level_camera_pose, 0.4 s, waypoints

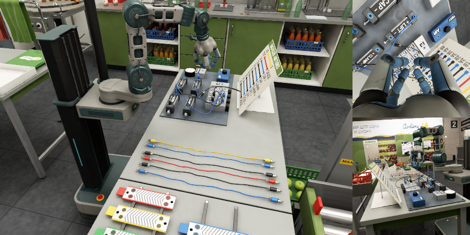R 165 529 1197, 25 95 19, 96 -22 -15, 24, tips 0 -21 158, 21 0 157, 0 21 157, -21 0 157. Base. Camera 1584, 0 59 81, 100 1 0
R541632549525595519596478485024t500500500i500500500m500500500r500500500 B500500500

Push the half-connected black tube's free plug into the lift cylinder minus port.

R544657552557578527580455460024t500499500i501500500m500501500r499500500
